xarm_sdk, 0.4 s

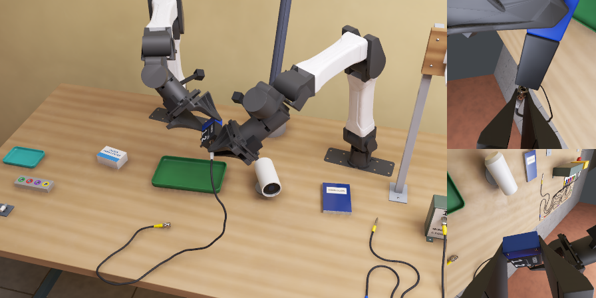R 341 -45 244, 12 74 -66, -21 67 71, 49. L 431 3 239, 47 -63 -61, -31 53 -79, 13. Camera 1317 432 1042, -71 -32 -63, -39 92 -3
right.set_servo_cartesian([340.7, -45.1, 243.7, 133.2, 13.9, -176.8])
right.set_gripper_position(560)
left.set_servo_cartesian([431.4, 3.0, 239.2, -127.9, 3.3, -145.9])
left.set_gripper_position(149)

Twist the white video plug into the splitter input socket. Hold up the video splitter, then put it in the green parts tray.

right.set_gripper_position(445)
left.set_servo_cartesian([425.4, -0.9, 238.0, -127.8, 2.9, -146.1])
left.set_gripper_position(36)
